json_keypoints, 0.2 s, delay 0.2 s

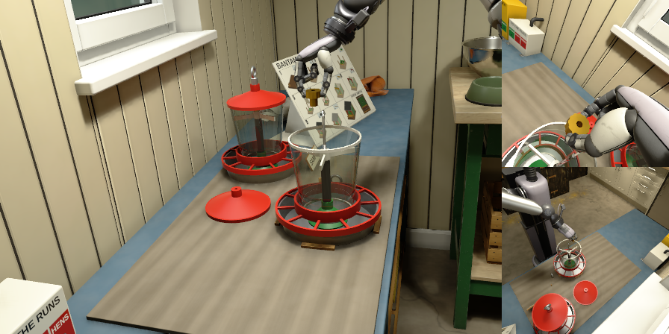R 470 -6 317, -4 33 -94, 99 14 1, 14, tips 13 20 104, 13 55 105, 6 38 53, -8 37 46. Base. Camera 256 930 569, 33 -86 -39, -94 -32 -10
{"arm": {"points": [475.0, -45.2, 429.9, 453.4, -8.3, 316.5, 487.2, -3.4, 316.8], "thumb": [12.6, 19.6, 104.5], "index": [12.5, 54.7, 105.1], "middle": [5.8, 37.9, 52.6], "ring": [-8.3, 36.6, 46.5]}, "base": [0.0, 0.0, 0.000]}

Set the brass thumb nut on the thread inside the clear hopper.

{"arm": {"points": [461.8, -69.3, 424.3, 443.9, -33.0, 310.9, 463.5, -29.0, 310.8], "thumb": [14.7, 40.7, 98.3], "index": [16.5, 34.5, 97.1], "middle": [5.8, 37.9, 52.5], "ring": [-8.3, 36.7, 46.5]}, "base": [-0.2, 0.0, 0.000]}
